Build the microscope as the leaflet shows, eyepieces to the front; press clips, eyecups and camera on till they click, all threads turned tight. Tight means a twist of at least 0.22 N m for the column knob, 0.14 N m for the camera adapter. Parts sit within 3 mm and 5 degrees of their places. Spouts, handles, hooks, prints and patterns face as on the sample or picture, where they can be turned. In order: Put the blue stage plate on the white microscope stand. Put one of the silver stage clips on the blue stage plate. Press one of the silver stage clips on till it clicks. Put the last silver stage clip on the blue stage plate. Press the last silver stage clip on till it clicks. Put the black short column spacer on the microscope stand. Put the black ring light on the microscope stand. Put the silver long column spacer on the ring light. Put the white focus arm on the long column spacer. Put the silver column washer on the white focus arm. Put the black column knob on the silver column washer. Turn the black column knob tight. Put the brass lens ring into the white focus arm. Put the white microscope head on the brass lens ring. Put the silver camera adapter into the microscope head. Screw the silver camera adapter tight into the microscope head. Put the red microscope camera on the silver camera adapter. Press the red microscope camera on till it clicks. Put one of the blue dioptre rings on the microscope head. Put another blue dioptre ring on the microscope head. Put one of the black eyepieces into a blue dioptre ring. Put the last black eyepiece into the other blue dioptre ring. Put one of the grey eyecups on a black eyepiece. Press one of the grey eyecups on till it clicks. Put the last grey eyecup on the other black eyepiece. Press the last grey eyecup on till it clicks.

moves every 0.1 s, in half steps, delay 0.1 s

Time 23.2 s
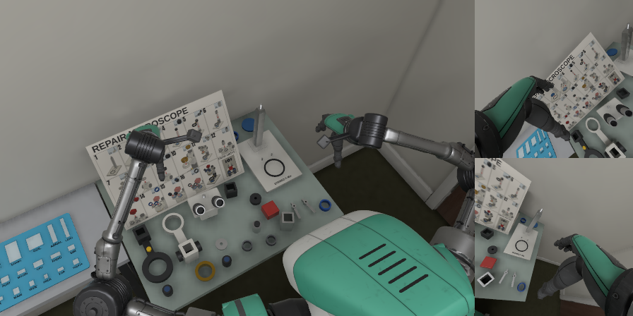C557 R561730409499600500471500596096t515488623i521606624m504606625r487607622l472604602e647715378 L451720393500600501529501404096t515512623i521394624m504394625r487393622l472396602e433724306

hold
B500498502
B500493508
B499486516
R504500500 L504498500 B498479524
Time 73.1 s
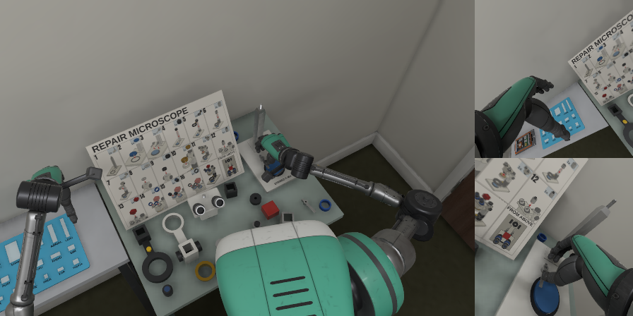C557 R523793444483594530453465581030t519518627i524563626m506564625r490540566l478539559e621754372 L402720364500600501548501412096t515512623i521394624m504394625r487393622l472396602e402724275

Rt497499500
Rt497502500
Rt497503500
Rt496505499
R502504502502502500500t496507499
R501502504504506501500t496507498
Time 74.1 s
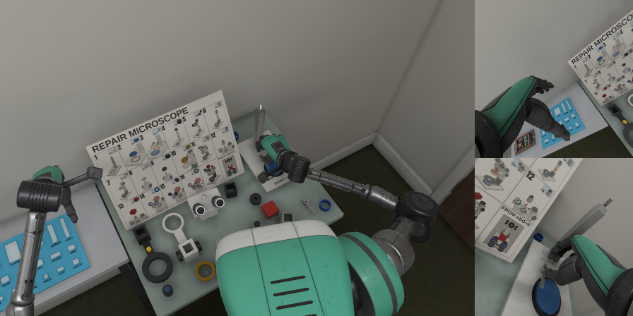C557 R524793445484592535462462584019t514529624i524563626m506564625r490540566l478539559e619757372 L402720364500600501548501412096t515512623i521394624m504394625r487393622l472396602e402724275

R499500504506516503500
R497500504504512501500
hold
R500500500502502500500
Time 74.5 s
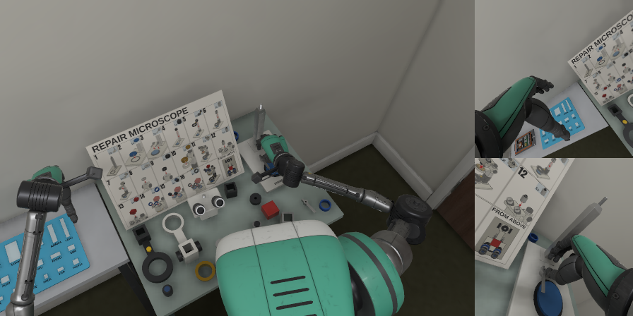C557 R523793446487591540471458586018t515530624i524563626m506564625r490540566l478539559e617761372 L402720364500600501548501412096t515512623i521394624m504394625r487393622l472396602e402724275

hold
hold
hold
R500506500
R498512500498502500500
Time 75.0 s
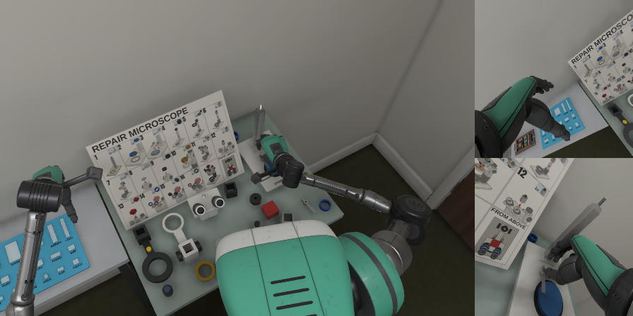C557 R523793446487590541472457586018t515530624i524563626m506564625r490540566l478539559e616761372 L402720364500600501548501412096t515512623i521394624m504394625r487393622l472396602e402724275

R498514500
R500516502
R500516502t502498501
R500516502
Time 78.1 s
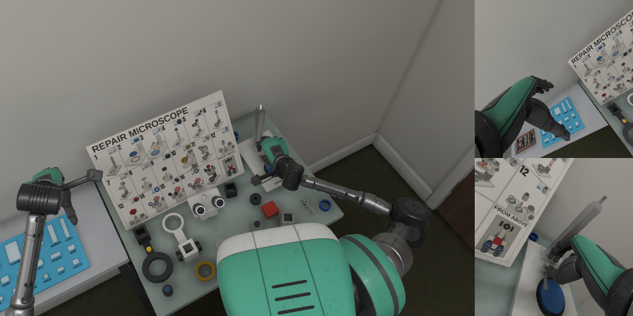C557 R524794445487590541472457586013t514535623i524563626m506564625r490540566l478539559e616763372 L402720363500600501548501412096t515512623i521394624m504394625r487393622l472396602e402724275

R497548508
Rt509474504
Rt509474503
Rt509473503
hold
Rt509472503
Rt510472503
R497542506
R497532506t510471503
R495518505
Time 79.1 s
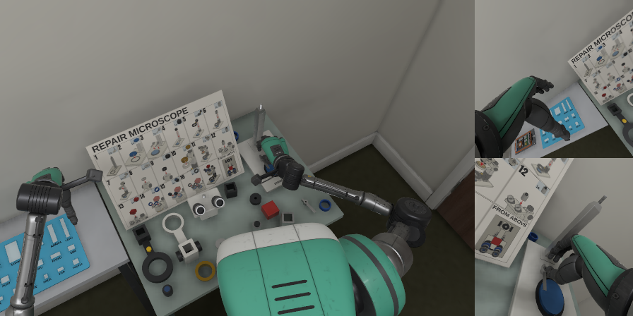C557 R524794445487590541472457586015t515533623i524563626m506564625r490540566l478539559e616763372 L402720363500600501548501412096t515512623i521394624m504394625r487393622l472396602e402724275

R495504503
R494496499
R497490495t507477501
R497492493t505482500
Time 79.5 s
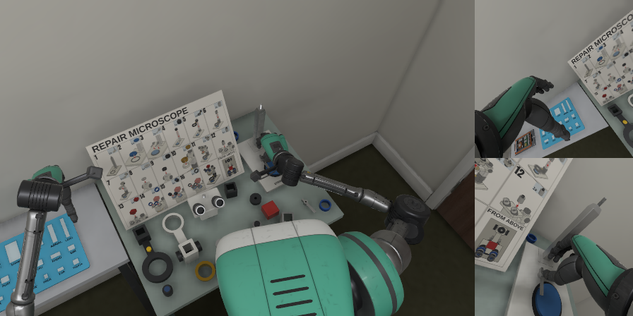C557 R523792447487591540472458586024t518524626i524563626m506564625r490540566l478539559e616762372 L402720365500600501548501412096t515512623i521394624m504394625r487393622l472396602e402724275

Rt498504500
Rt493519499
Rt492521499
Rt495516498
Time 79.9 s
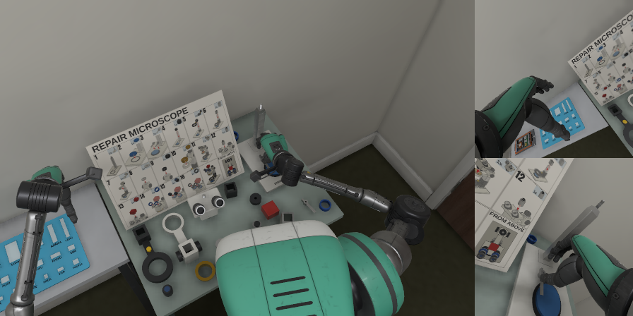C557 R523791446487591540472458586030t519519626i524563626m506564625r490540566l478539559e616762372 L402720364500600501548501412096t515512623i521394624m504394625r487393622l472396602e402724275

hold
Rt499503499i500501500
R500498500
R500492500
R501492496500494498500
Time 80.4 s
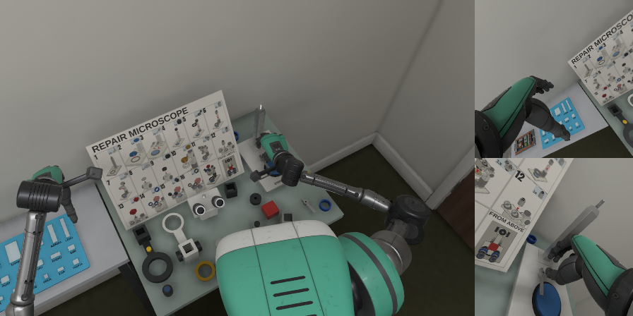C557 R523791446487591540472458586019t515530624i524564626m506564625r490540566l478539559e616762372 L402720364500600501548501412096t515512623i521394624m504394625r487393622l472396602e402724275

R501496492501488496500
R502500488499482494500
R500500486499474494500
R501500482499468492500
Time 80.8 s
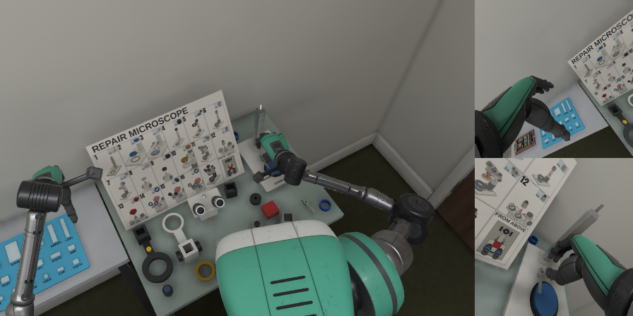C557 R523790445487591540467458585019t515530624i524564626m506564625r490540566l478539559e618759372 L402720364500600501548501412096t515512623i521394624m504394625r487393622l472396602e402724275

R503502480500466490500
R501502480498464489500
R501500480498464489500
R501500480500464490500
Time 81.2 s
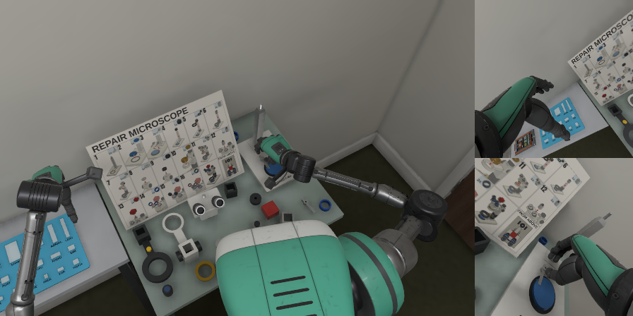C557 R523790440484592535442463572019t515530624i524564626m506564625r490540566l478539559e623751371 L402720364500600501548501412096t515512623i521394624m504394625r487393622l472396602e402724275

R501502480500464490500
R501500480498464489500
R501502480498464489500
R501502482498464489500
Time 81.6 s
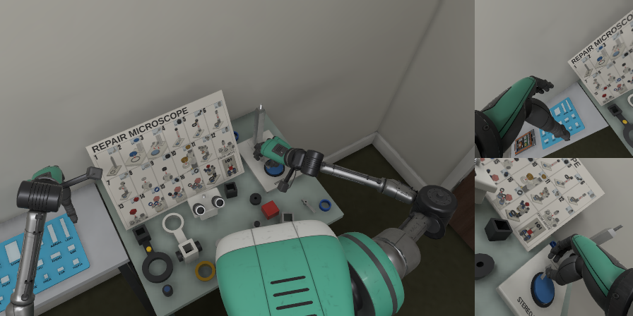C557 R523790436483594531424468557019t515530624i524564626m506564625r490540566l478539559e626744371 L402720364500600501548501412096t515512623i521394624m504394625r487393622l472396602e402724275

R500502486500464490500
R501502492500464488500
R500504498498464488500
R499504504498464489500
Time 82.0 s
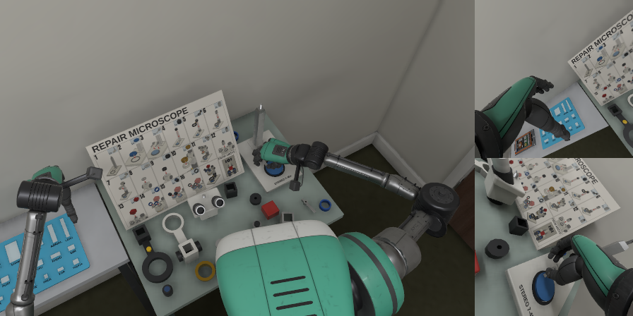C557 R523791433484595525408476532019t515530624i524564626m506564625r490540566l478539559e626743371 L402720364500600501548501412096t515512623i521394624m504394625r487393622l472396602e402724275

R499504508498464489500
R500504514500464490500
R499504518500464490500
R499504520500464488500
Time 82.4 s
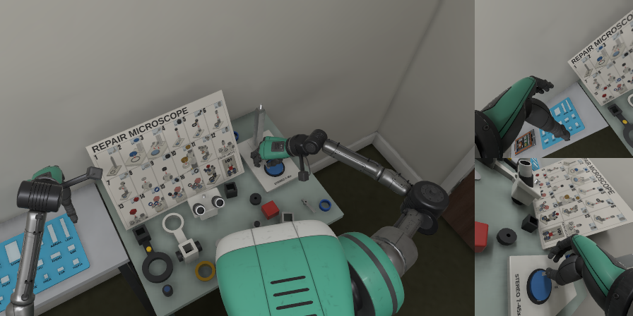C557 R523792434485597520402484507019t515530624i524564626m506564625r490540566l478539559e621747375 L402720364500600501548501412096t515512623i521394624m504394625r487393622l472396602e402724275

R498504522500464488500
R498506522498464489500
R498506522498464489500
R499504520500466490500
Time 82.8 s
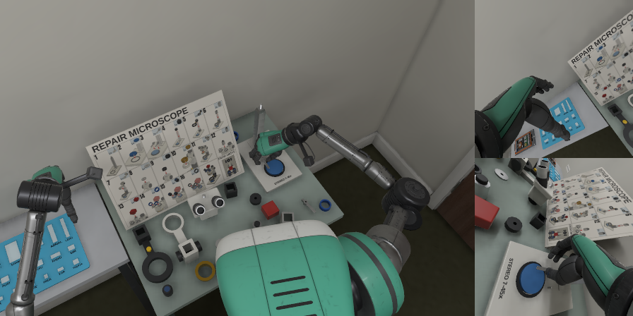C557 R523793439488598515402492481019t515530624i524564626m506564625r490540566l478539559e611752381 L402720364500600501548501412096t515512623i521394624m504394625r487393622l472396602e402724275

R499502518502468490500
R500502514501474492500
R498502510499482494500
R499502508499488496500
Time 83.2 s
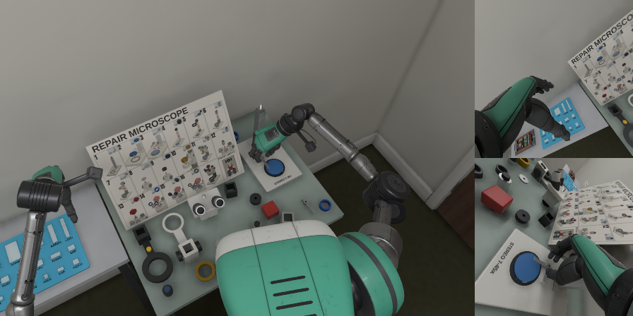C557 R523794442492599513409498458019t515530624i524564626m506564625r490540566l478539559e601754386 L402720364500600501548501412096t515512623i521394624m504394625r487393622l472396602e402724275

R499500504501494496500
R500500502500498498500
hold
hold
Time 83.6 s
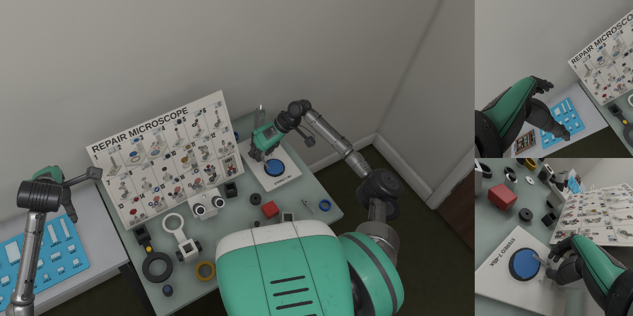C557 R523794443493599512412500453019t515530624i524564626m506564625r490540566l478539559e597754388 L402720364500600501548501412096t515512623i521394624m504394625r487393622l472396602e402724275

R500502500
R502504500
R502510500
R502512500
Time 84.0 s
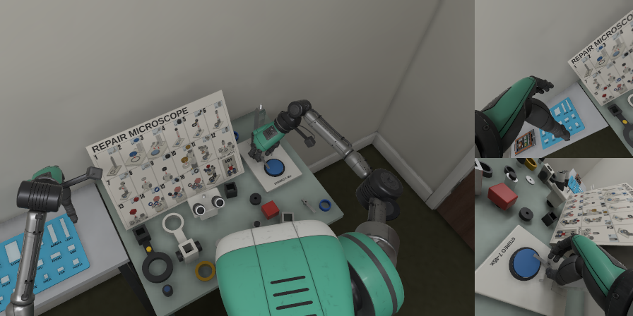C557 R523795444493599512412500453019t515530624i524564626m506564625r490540566l478539559e597754388 L402720364500600501548501412096t515512623i521394624m504394625r487393622l472396602e402724275

R500514498
R500514500
R502510500502498500500
R502506500
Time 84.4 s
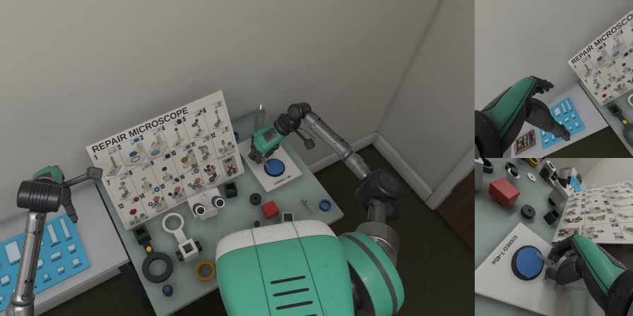C557 R523798443493599512412500453019t515530624i524564626m506564625r490540566l478539559e597755388 L402720364500600501548501412096t515512623i521394624m504394625r487393622l472396602e402724275

R502502500500500500500
hold
R500502500
Rt500502500i500496500m500497500
Rt500505500i500494500m500495500
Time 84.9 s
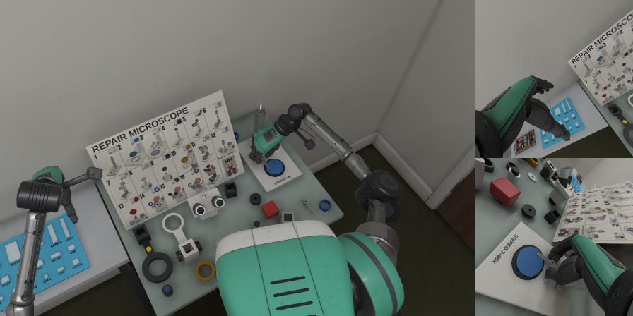C557 R523798444493599512412499453019t515530624i524564626m506564625r490540566l478539559e597755387 L402720364500600501548501412096t515512623i521394624m504394625r487393622l472396602e402724275

Rm500495500
Rt500505500i500493500m500494500
Rt500504500i500494500m500494500
Rt500501500i500498500m500497500
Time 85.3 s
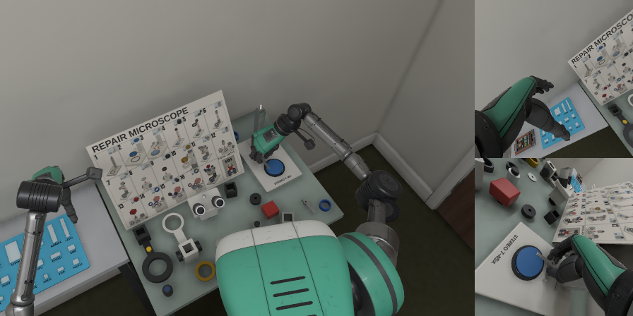C557 R523798444493599512412499453009t515534624i524559626m506558626r490540566l478539559e597755387 L402720364500600501548501412096t515512623i521394624m504394625r487393622l472396602e402724275

Rt501505498i499497498m500498498r500500499
Rt501510496i499495497m500496497r500500497l501500498
Rt501514495i498493497m499494496
Rt501512496r500500497l501501497
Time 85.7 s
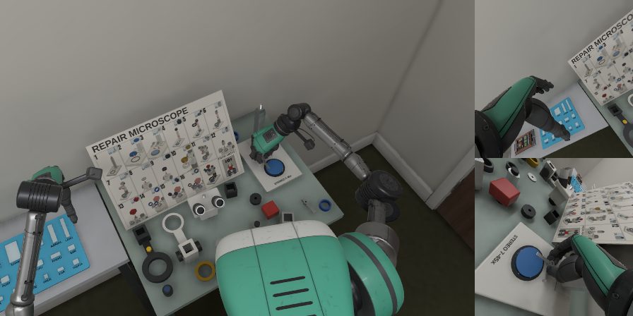C557 R523798443493599512412499453007t515535624i524558626m507557625r490540565l478539559e597755387 L402720364500600501548501412096t515512623i521394624m504394625r487393622l472396602e402724275

Rr500500497
R502502500l501500498
Rr500500497l500500498
hold
R502500500m500495498r500500497l500500498
Re504492503
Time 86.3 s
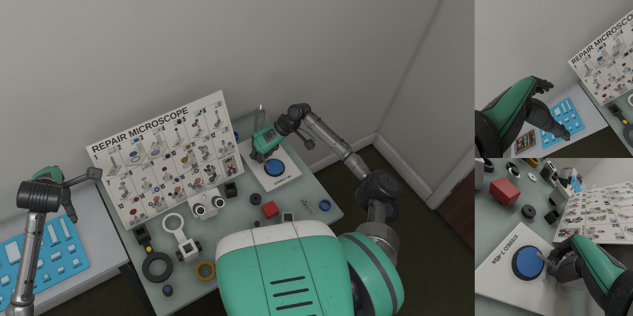C557 R523798443493599512412499453006t515536624i523558625m506557625r491540560l479540555e597755387 L402720364500600501548501412096t515512623i521394624m504394625r487393622l472396602e402724275

R502498500r500501497l500501498
hold
hold
Rm500494497r499501499l500501499
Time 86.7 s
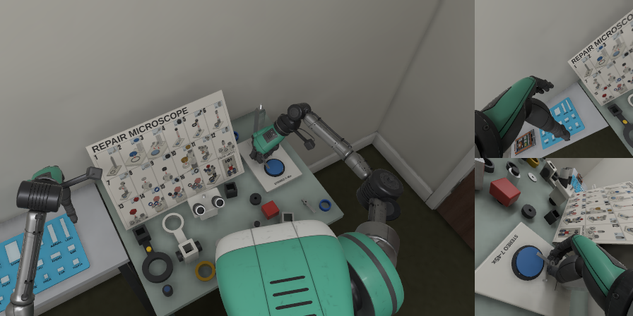C557 R523798443493599512412500453006t515536624i523558626m506557625r491541557l479541552e598754388 L402720364500600501548501412096t515512623i521394624m504394625r487393622l472396602e402724275

hold
hold
R502496500r500502499
R502494500
hold
R502492500
hold
hold
hold
R500498498
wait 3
R500498500
hold
hold
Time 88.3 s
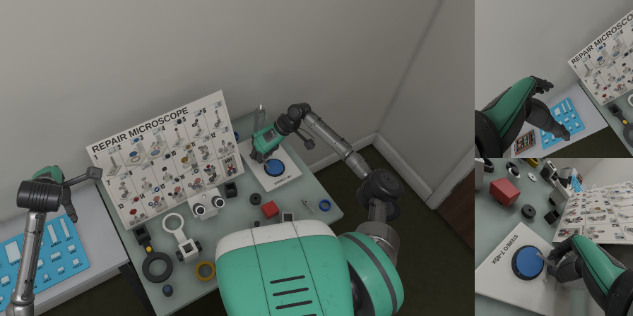C557 R523798444493599512412500453006t515536624i523558626m506557625r490543556l478542551e598754388 L402720364500600501548501412096t515512623i521394624m504394625r487393622l472396602e402724275

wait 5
Rt501508497i499494498m500495498
Rt500503499i500498499m500498499
Rt500499500i500501500m500501500
Rt500499500
Rt500499500i500502500m500502500
Rt500498500i500502500m500502500
Rt500496500i500504500m500504500
Rt500497500
Ri500503500m500503500r500499502l500499503
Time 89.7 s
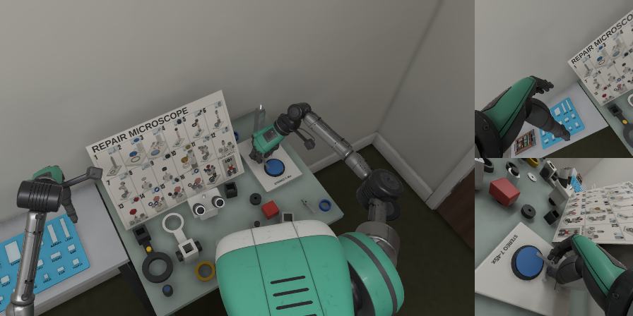C557 R523798444493599512412500453013t514533624i524561626m506560625r490543556l478542551e597754388 L402720364500600501548501412096t515512623i521394624m504394625r487393622l472396602e402724275

Rt501499500m500502500r500498506
Rr500498504l501497504
Rr500498506l501499504
Rr500499505l501499504
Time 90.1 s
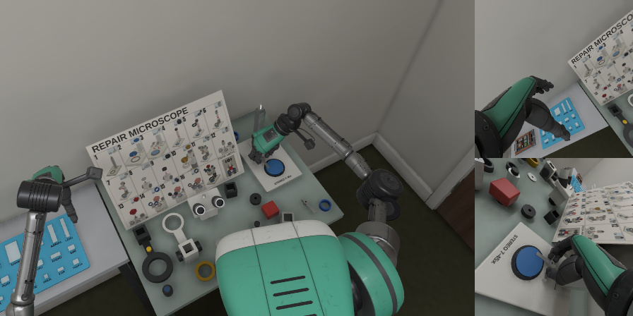C557 R523798444493599512412500453018t515531624i524564626m506563625r490542559l478541554e597754388 L402720364500600501548501412096t515512623i521394624m504394625r487393622l472396602e402724275

Rt500499501l500500503
hold
Rr500500501l500500501
R500494500r500500501
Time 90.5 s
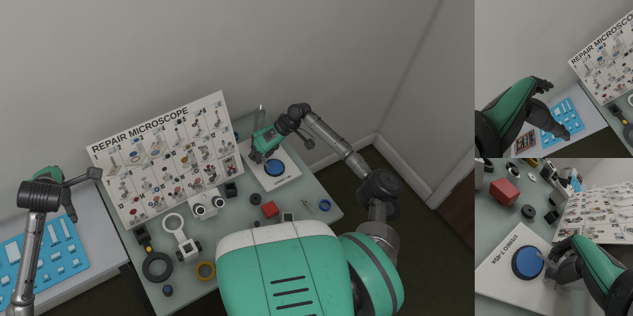C557 R523798444493599512412500453019t515530625i524564626m506564625r490540565l479539559e597754388 L402720364500600501548501412096t515512623i521394624m504394625r487393622l472396602e402724275

R502486500
R502474498
R505466493t500499500m500501500
R520470475502496500500
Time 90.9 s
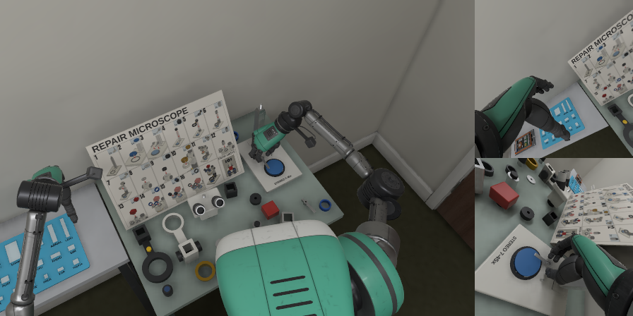C557 R523794443493599512412500453019t515530625i524564626m506564625r490540566l479539559e598753388 L402720364500600501548501412096t515512623i521394624m504394625r487393622l472396602e402724275

R540480456504494503500
R557490438504492503500
R565492428502490502500
R567494424502488502500
